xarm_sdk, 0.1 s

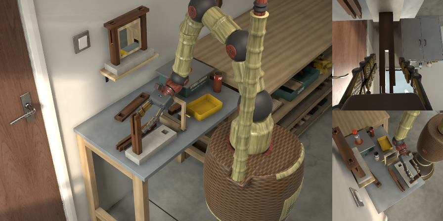R 491 129 182, 9 90 -43, -100 9 -2, 58. Camera -521 1245 1485, 48 -61 -63, -79 -61 0
arm.set_servo_cartesian([491.2, 129.5, 181.9, -177.9, 64.5, -93.2])
arm.set_gripper_position(376)

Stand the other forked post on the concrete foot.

arm.set_servo_cartesian([495.3, 104.2, 194.4, -177.8, 60.6, -93.1])
